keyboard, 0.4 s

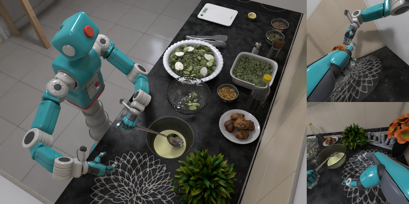R -190 836 350, 41 50 76, 79 23 -58, 41, tips 10 6 82, 14 56 82, 3 56 82, -8 56 81, -18 58 72. L -172 916 501, -52 74 -43, 7 53 84, 0, tips 36 -66 51, 16 -31 37, 3 -30 36, -9 -28 32, -20 -28 31. Camera 1936, -4 82 58, 100 4 0

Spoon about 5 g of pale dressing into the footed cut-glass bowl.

L> d4 f22 s1 k2
